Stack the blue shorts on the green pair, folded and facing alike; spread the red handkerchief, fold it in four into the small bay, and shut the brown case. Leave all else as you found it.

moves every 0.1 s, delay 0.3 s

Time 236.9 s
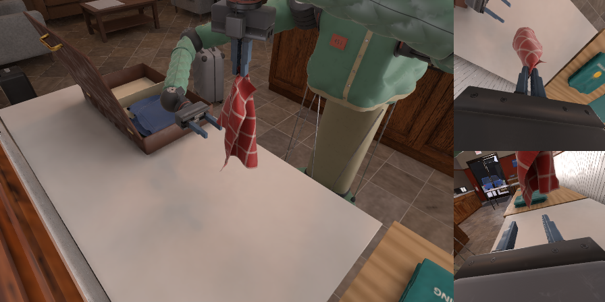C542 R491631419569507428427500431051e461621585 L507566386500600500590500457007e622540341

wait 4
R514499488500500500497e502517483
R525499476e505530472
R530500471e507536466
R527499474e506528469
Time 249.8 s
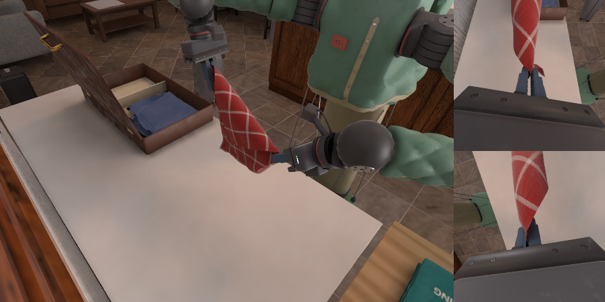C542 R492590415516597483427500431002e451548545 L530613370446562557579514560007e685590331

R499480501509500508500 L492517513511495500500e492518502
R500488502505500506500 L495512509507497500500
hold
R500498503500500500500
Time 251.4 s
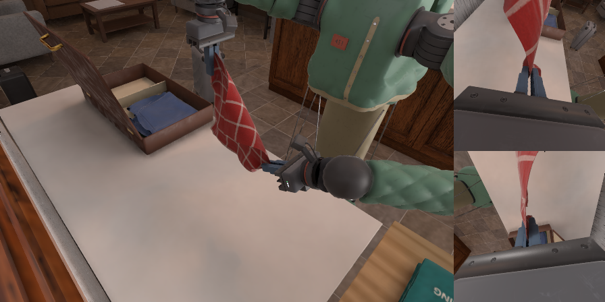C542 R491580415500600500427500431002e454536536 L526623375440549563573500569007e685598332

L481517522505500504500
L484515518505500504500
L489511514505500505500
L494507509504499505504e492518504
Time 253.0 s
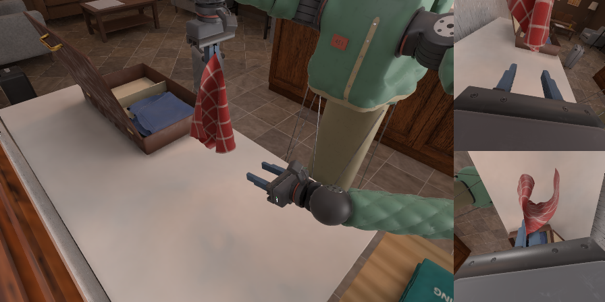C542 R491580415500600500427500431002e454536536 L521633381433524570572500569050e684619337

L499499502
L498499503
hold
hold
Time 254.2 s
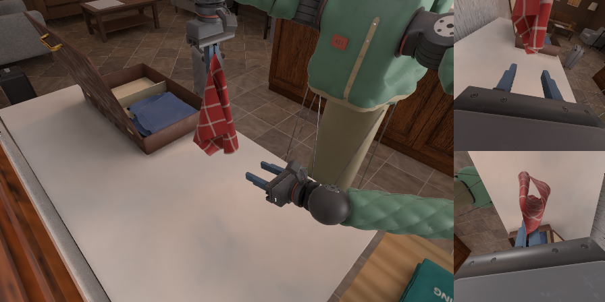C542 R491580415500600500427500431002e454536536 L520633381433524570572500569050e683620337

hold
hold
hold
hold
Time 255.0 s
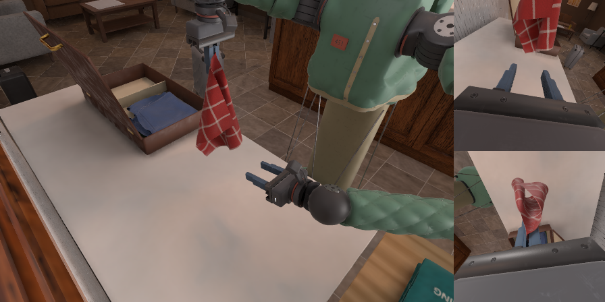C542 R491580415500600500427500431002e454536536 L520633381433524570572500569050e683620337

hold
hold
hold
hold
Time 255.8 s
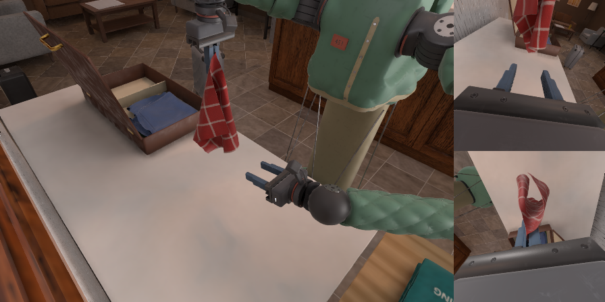C542 R491580415500600500427500431002e454536536 L520633381433524570572500569050e683620337

hold
hold
hold
hold
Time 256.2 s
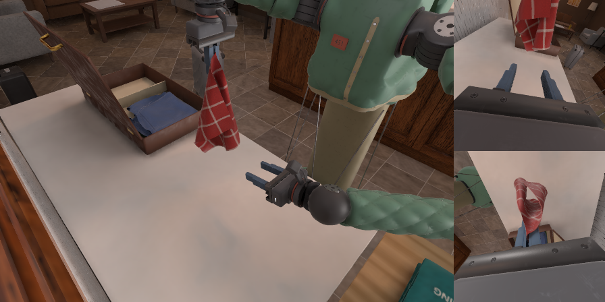C542 R491580415500600500427500431002e454536536 L520634381433524570572500569050e683620337

hold
hold
hold
hold
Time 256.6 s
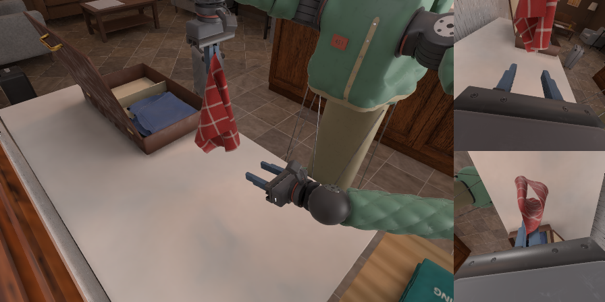C542 R491580415500600500427500431002e454536536 L520633381433524570572500569050e683620337

hold
hold
hold
hold
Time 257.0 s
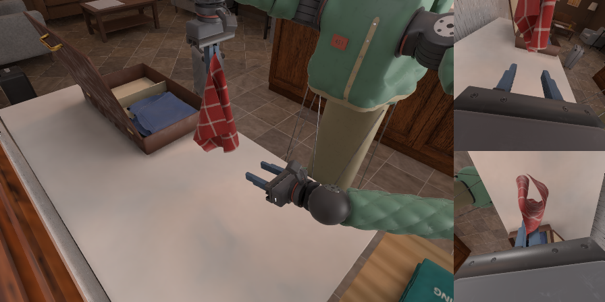C542 R491580415500600500427500431002e454536536 L520633381433524570572500569050e683620337

hold
hold
hold
hold
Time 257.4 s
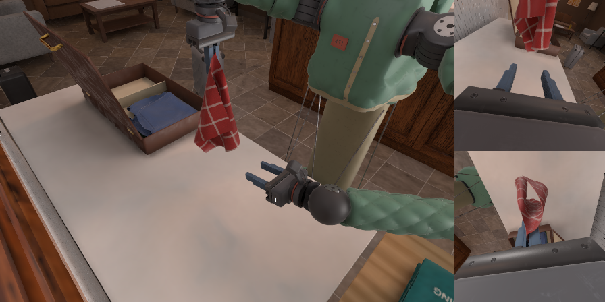C542 R491580415500600500427500431002e454536536 L520633381433524570572500569050e683620337

hold
hold
hold
hold
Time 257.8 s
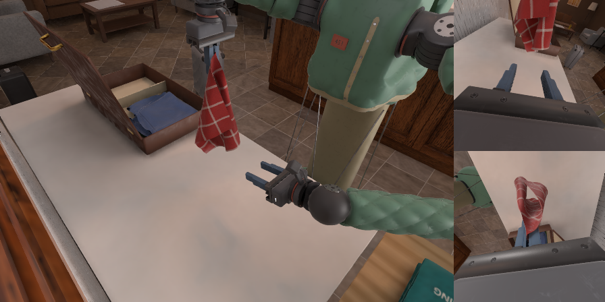C542 R491580415500600500427500431002e454536536 L520633381433524570572500569050e683620337

hold
hold
hold
hold
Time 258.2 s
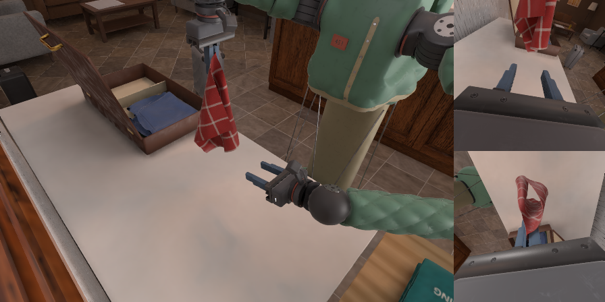C542 R491580415500600500427500431002e454536536 L520633381433524570572500569050e683620337

hold
L502490507499493499496e503490497
L503481512498486498492e511475493
L504475514497483499500e512466491
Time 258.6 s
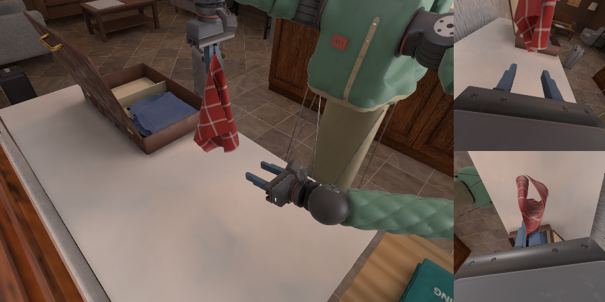C542 R491580415500600500427500431002e454536536 L520633381433524570572500569050e683620337

L504477515498484499497
L502480513499486499500
L500483510499487499500e498464492
L499486509500489500497e494465493
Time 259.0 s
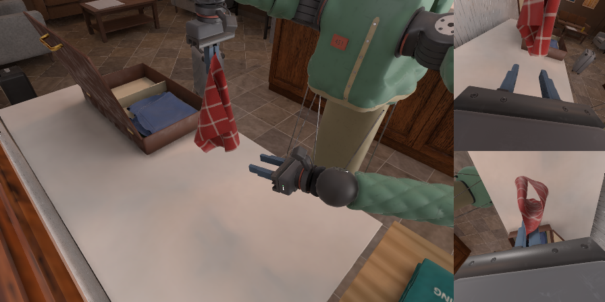C542 R491580415500600500427500431002e454537536 L521626386420527554556501583039e689606334

L500489508500491500500e492471495
L500490509500493500500e492479496
L500492509500495500500e493500499
L499492509500494500500e495517501
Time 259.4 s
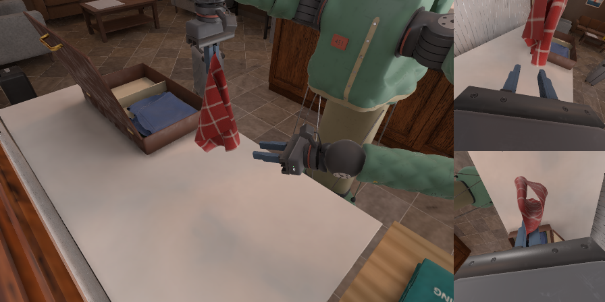C542 R491580415500600500427500431002e454537535 L521621389413527541543501590036e689589331

L497491508500492499500e494531503
L495489508501490500497e492539505
L493489507501488500496
L492488507501488500500
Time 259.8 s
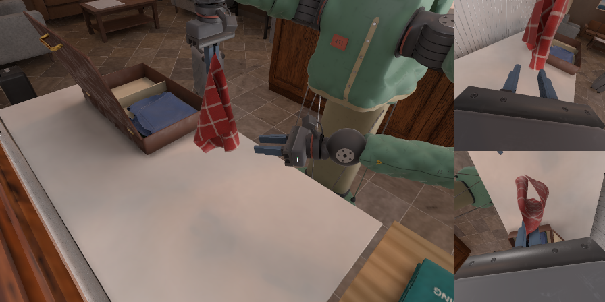C542 R491580415500600500427500431002e454536535 L521617392409528532533501594036e689595332

L491488508501487500500
L490489508500487500500
L489490508500487500497
L489491509500488499500
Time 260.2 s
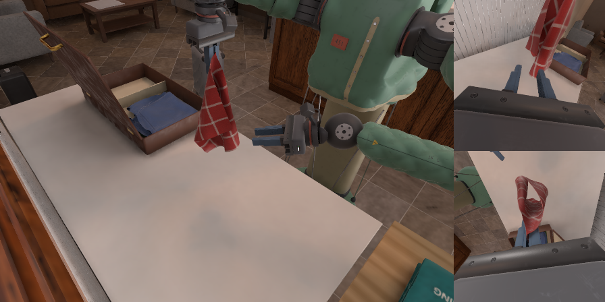C542 R491580415500600500427500431002e454536536 L518613394406528519519499598032e684611335

L488493509499489498500
L487493508499489498500
L490494507499491499500
L496496504500495500500
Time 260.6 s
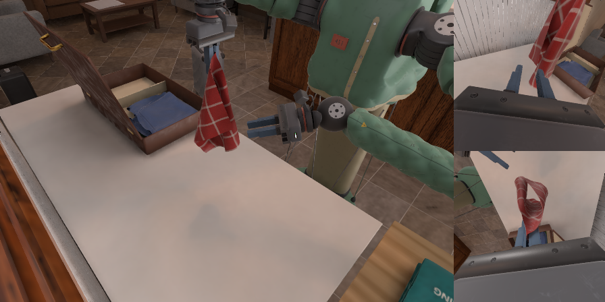C542 R491580415500600500427500431002e454536535 L514610396404529502501499600029e672621337

L500498502500498500500
hold
hold
hold
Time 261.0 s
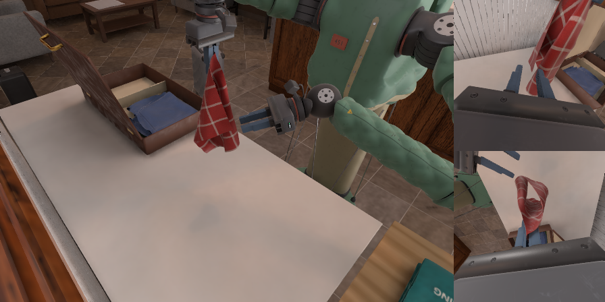C542 R490580415500600500427500431002e454536535 L510608398405530491491499600029e665624338

hold
hold
hold
hold
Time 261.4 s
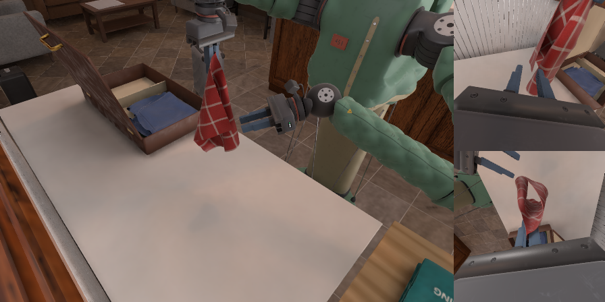C542 R491580415500600500427500431002e454536536 L510608398405530491491500600029e664624338

hold
hold
hold
hold
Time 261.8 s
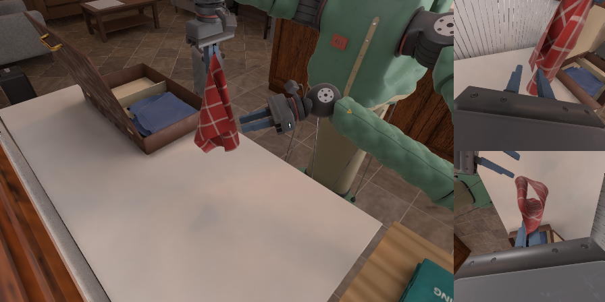C542 R491580415500600500427500431002e454536536 L510609398405530491491500600029e664624338

hold
hold
hold
hold
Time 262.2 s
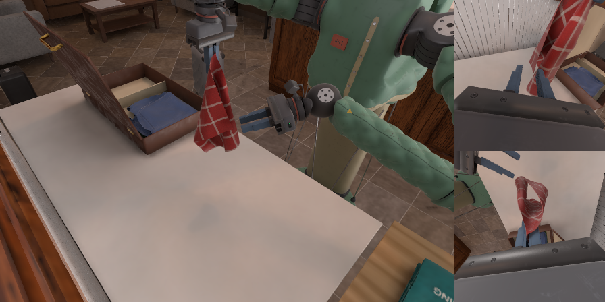C542 R491580415500600500427500431002e454536536 L510609398405530491491500600029e665624338

hold
hold
hold
L497499502
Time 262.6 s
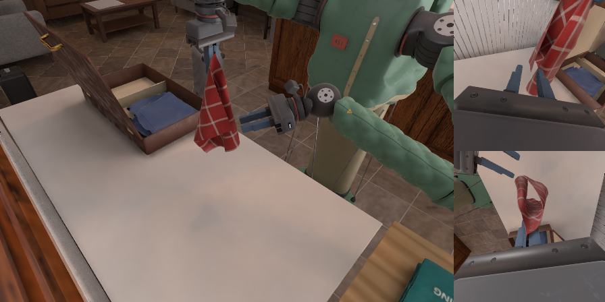C542 R491580415500600500427500431002e454536536 L510609398405530491491500600029e665624338

L493500502
L490501503e489500500
L489502502e488500501
L488502502
L488502502
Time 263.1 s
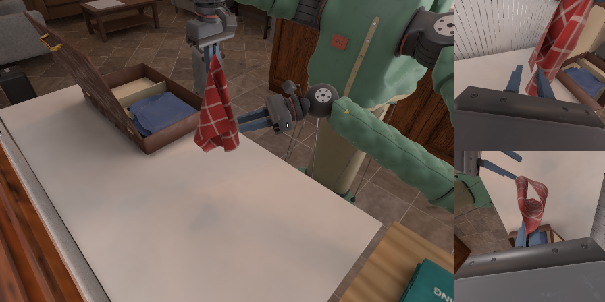C542 R491580415500600500427500431002e454536536 L508609399405530491491499600029e662624338

L488503501
L487503500
L487503500
L486503499
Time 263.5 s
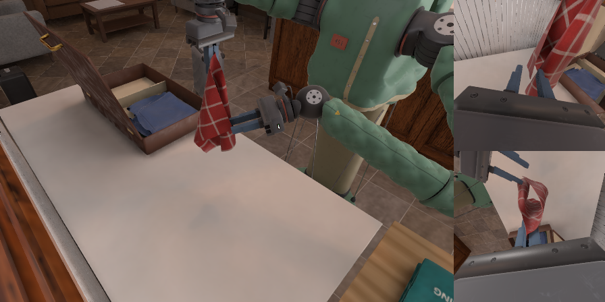C542 R490580415500600500427500431002e454536536 L502611399405530491491500600029e657626339

L485504499
L485504499
L491502499
hold
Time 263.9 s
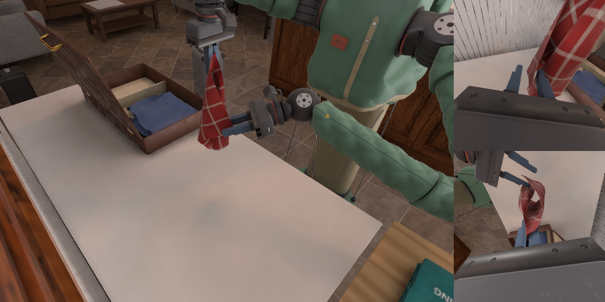C542 R490580415500600500427500431002e454536536 L496613398405530492491499600029e652627340

hold
hold
L501499501
hold
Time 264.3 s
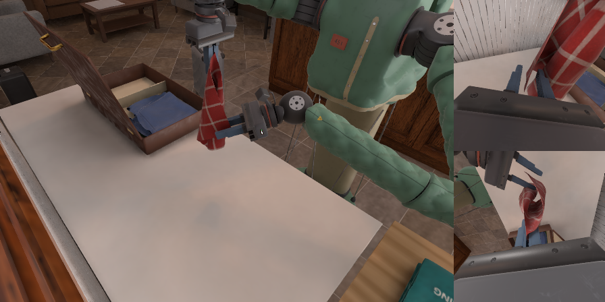C542 R490580415500600500427500431002e454536536 L493614398405530491491500600029e650628341

hold
hold
hold
hold
hold
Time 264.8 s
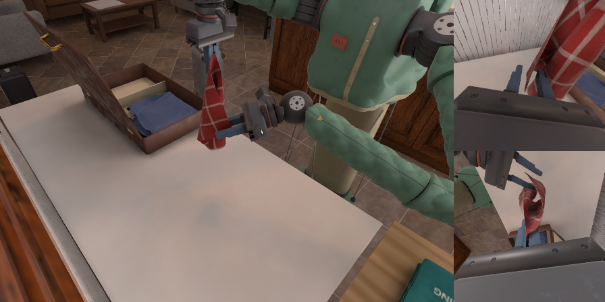C542 R490580415500600500427500431002e454536536 L493614398405530491491500600029e650628341

hold
hold
hold
hold
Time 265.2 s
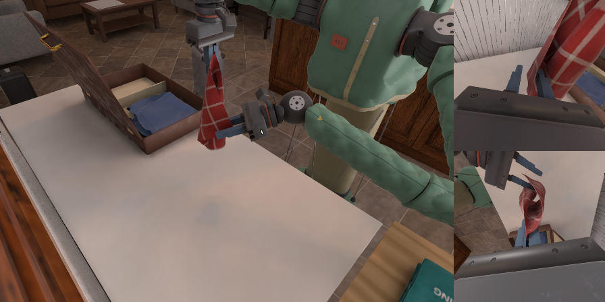C542 R490580415500600500427500431002e454536536 L493614398405530491491500600029e650628341

hold
hold
hold
hold
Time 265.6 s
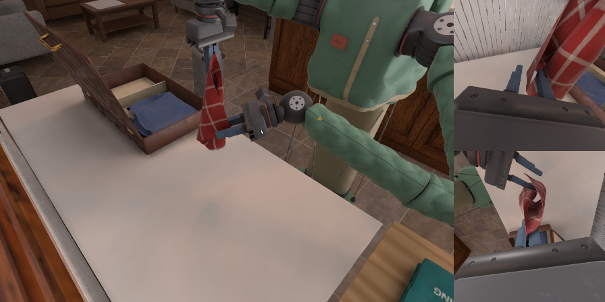C542 R490580415500600500427500431002e454536536 L493614398405530491491500600029e650628341

hold
L501498501500500500493
hold
hold
L500499501
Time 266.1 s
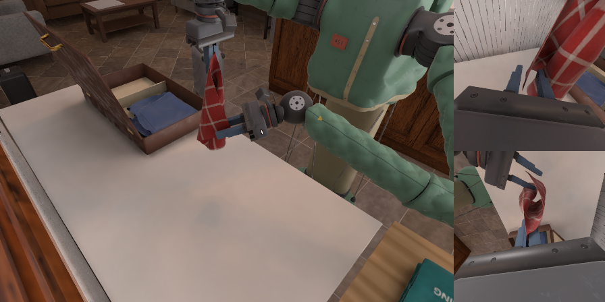C542 R490580415500600500427500431002e454536536 L493614398405530491491500600029e650628341

L500499501500500500495
hold
L501499500500500500494
hold
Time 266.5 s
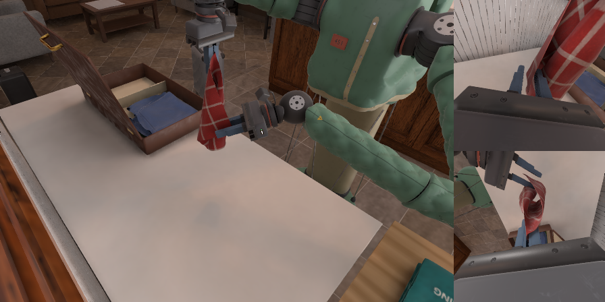C542 R490580415500600500427500431002e454536536 L493614398405530491491499600017e650628341

L500499501499500500497
L500498501
L500498501500500500500
hold
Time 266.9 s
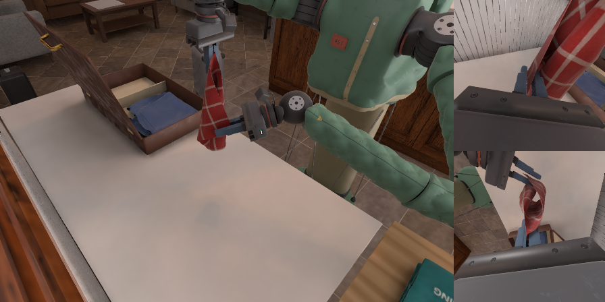C542 R490580415500600500427500431002e454536536 L493614398405531491491499600006e650628341

L501499501
L501499501500500500495
hold
hold
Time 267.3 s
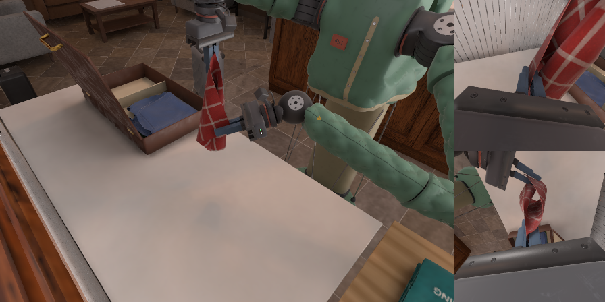C542 R490580415500600500427500431002e454536536 L493614398405531491491500600006e650628341

hold
hold
hold
L502498500
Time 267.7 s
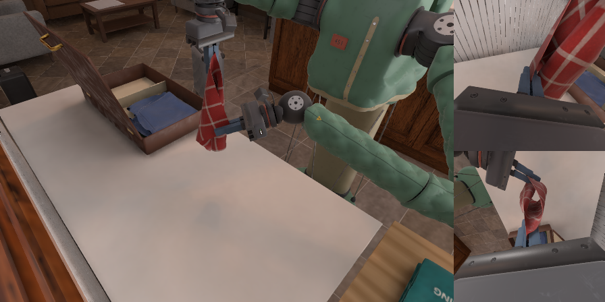C542 R490580415500600500427500431002e454536536 L493614398405531491491500600002e650628341

hold
hold
hold
hold
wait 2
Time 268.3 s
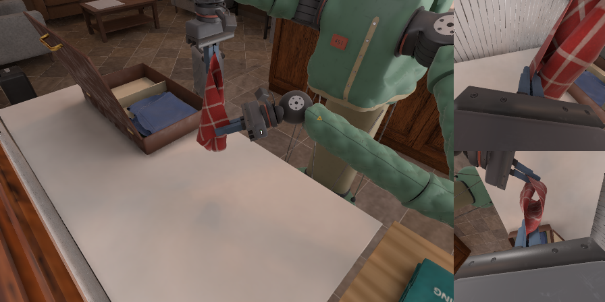C542 R490580415500600500427500431002e454536536 L493614398405531491491500600002e650628341

R499500500 L505497496500504495500
R498501500 L510494492500507490500
R497501499 L513492488500509488500
R497501500 L513493490500509488500e511455484
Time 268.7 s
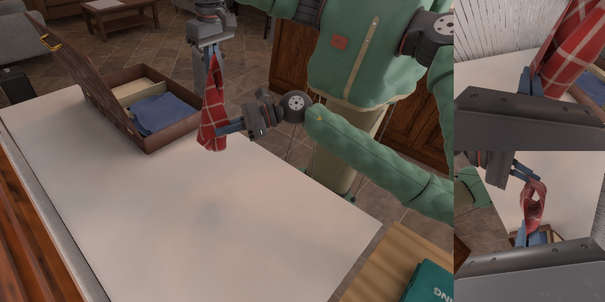C542 R490580415500600500427500431002e454537536 L493614397406533493493500600002e651626340

R497502500 L513493489499509488500
R497502500 L512493491499509489500
R497502500 L511493491499509489500
R497502500 L511492491499509489500
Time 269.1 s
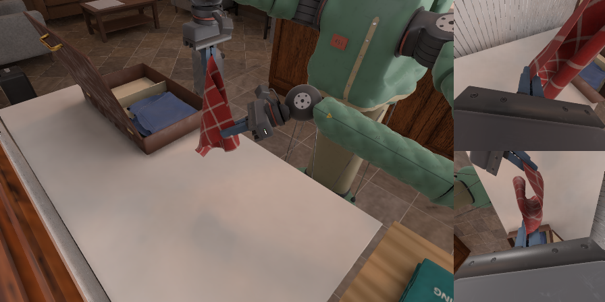C542 R488582414500600500427500431002e454538536 L499611392413548504505501600002e656607333

R497503500 L511492492499510490500
R497503500 L510492493498510491500
R497502500 L509492494498509492500
R497502499e500502494 L507492494498509492500
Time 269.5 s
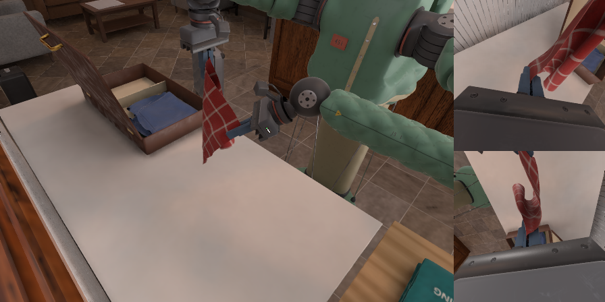C542 R487583414500600500427500431002e453539536 L503609388422561514518500598002e660595330

R497503499 L507492495498509492500
R497504500 L506492495497509492500
R498504500 L506493496496509492500
R498503500 L506492495495508492500
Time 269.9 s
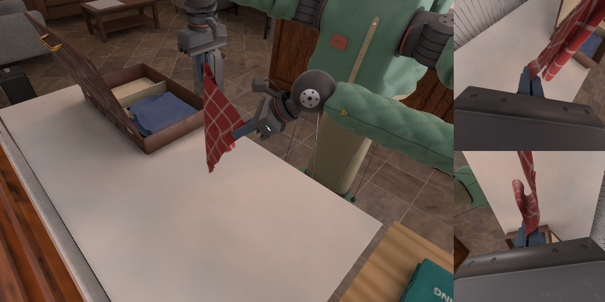C542 R485585413500600500427500431002e453539536 L506606385432570522531500595002e660588329

R497504500 L506492495494508491500
R497505500 L506492495493509490500
R498505500499500499500 L506493495493509489500
R498504500e499507495 L506492495492508489500e480483502
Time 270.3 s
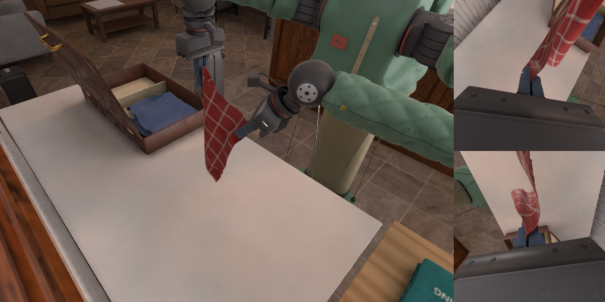C542 R484587413500600500427500431002e453540535 L508603383444579525542501591002e657583329

R498504500 L506493494492508488500e479481502
R498504499499500500500 L506492495491509488500
R498505499 L505492495491509488500
R498505500 L505492494490508487500
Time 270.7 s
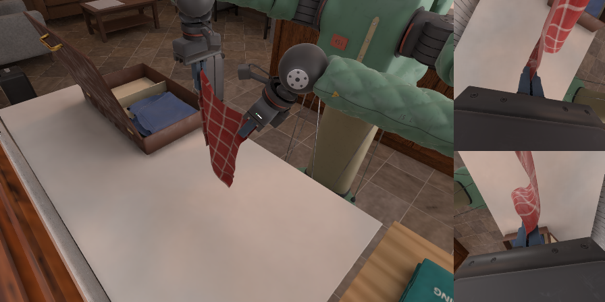C542 R482590412501600499427500431002e453541536 L511600379463590522555503583002e651575330

R499506500499500499500 L505492495490508487500
R499506499 L504492495490509487500
R498505499 L504492497490509487500
R499505499499500500500 L503492496490508487500
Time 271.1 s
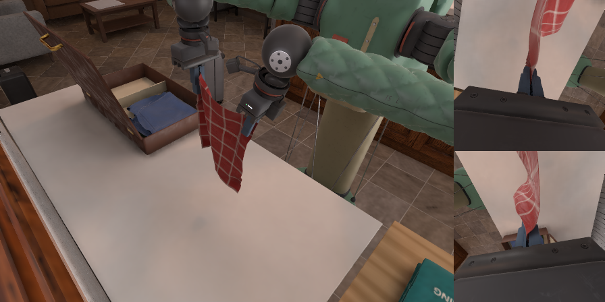C542 R481593411501600498427500431002e452543536 L513598377480597514564503577002e642567331

R500503500 L502494498493505492500
hold
hold
hold
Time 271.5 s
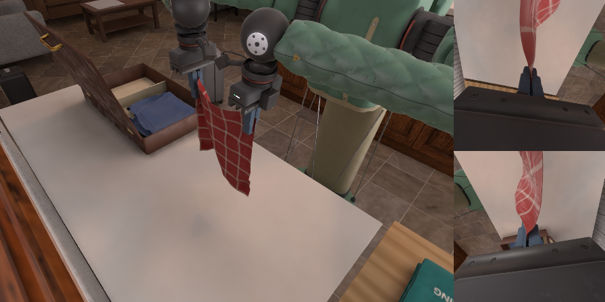C542 R481595411502600497427499431002e452545536 L513596376497600503572500569002e633560334

hold
hold
hold
hold
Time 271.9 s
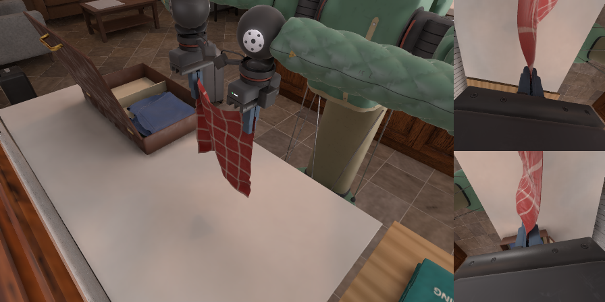C542 R481595411502600497427499431002e452545536 L513596376497600502572501569002e633560334

hold
hold
hold
hold
